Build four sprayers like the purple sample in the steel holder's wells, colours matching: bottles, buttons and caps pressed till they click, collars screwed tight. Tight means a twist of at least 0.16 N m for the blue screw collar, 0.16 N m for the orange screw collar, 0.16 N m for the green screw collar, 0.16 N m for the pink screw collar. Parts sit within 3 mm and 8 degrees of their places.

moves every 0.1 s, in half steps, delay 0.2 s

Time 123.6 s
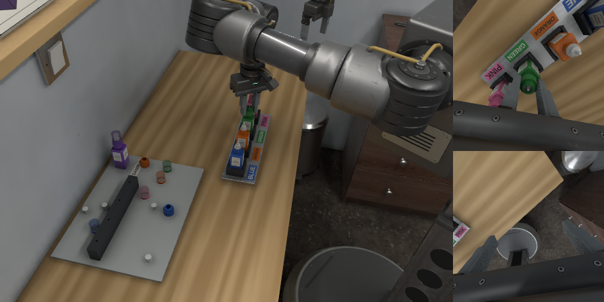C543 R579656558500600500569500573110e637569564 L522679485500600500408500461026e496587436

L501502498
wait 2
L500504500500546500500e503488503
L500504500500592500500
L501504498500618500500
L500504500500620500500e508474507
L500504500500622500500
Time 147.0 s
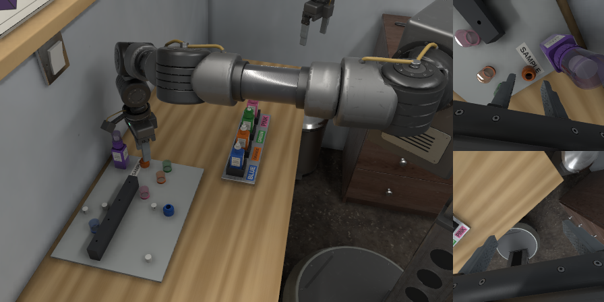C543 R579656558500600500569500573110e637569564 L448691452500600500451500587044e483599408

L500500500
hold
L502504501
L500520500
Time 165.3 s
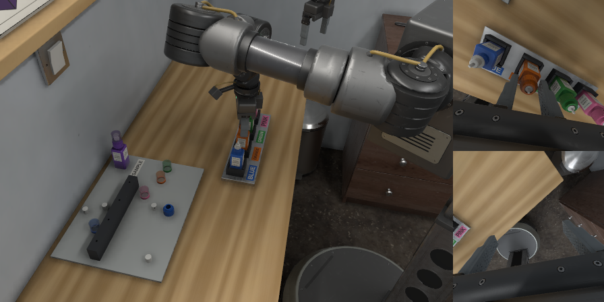C543 R579656558500600500569500573110e637569564 L518680466500600500487500599034e487585420

L503500499500380500500e501492503
L501500498500378500500
L501498498500380500500e500496500
L503500499500380500500
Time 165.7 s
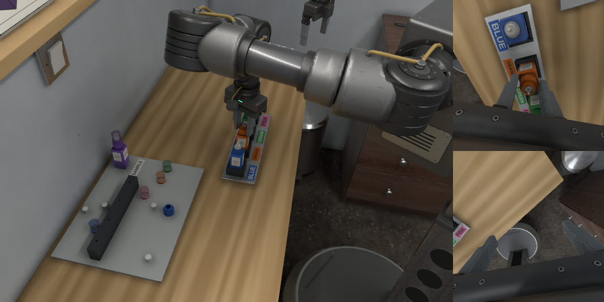C543 R579656558500600500569500573110e637569564 L518681466500600500418500558034e487586420

L502500501500384500500
L500500500501416498500
L500500500501462498500
hold
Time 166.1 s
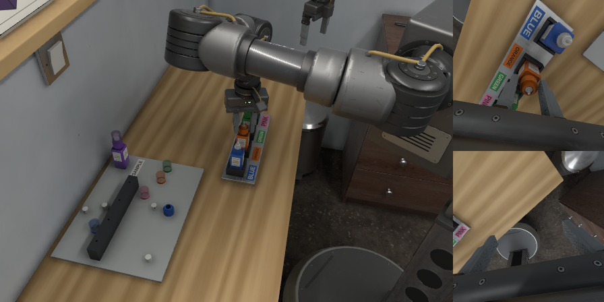C543 R579656558500600500569500573110e637569564 L518680466500600500404500471034e487588419

hold
L501500498500500500482
hold
hold
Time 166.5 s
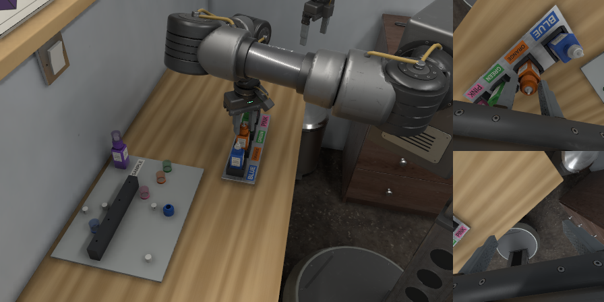C543 R579656558500600500569500573110e637569564 L518680466500600500407500462034e487589419

hold
L500500500500504500500
L500500500499536502500
L500500500499576502500e503482508
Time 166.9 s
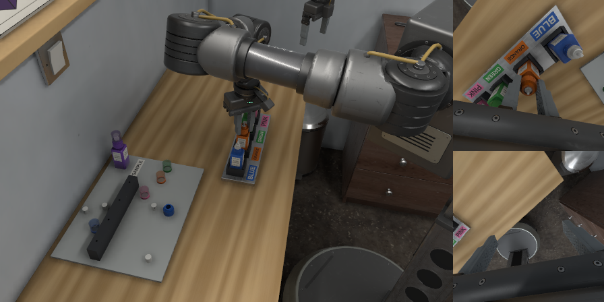C543 R579656558500600500569500573110e637569564 L518680465500600500407500462026e487589419

L500500500500604500500
L500500500500612500500
L500500500499612502500
L500500500500614500500e504486506
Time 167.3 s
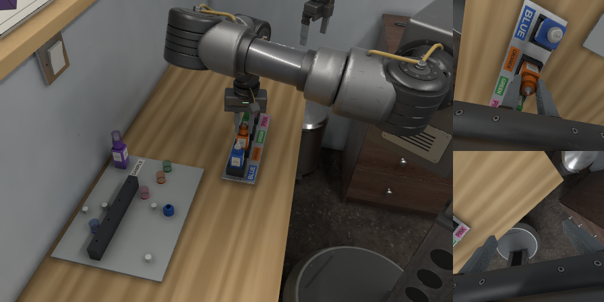C543 R579656558500600500569500573110e637569564 L518681465500600500401500514026e487586419

L502500501500614500500
L502500501502614501500
L502500501502614501500e504484506
L502500501500614500500
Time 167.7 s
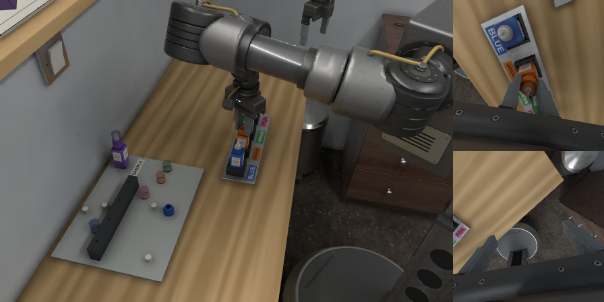C543 R579656558500600500569500573110e637569564 L517681465500600500440500580026e488584420

L502500501500612500500
L502500501500614500500
L503500499500614500500e507482509
L503500499500614500500
